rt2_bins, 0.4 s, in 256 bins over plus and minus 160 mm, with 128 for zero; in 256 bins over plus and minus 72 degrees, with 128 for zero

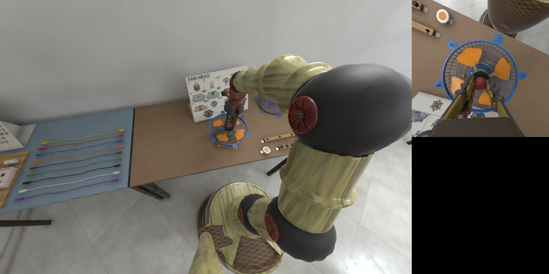R 483 -23 161, 0 0 -100, -48 88 0, 29. Base. Camera 42 181 791, 51 -8 -86, -15 -99 0

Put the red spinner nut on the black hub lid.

0 128 128 128 128 128 128 177 128 128 128
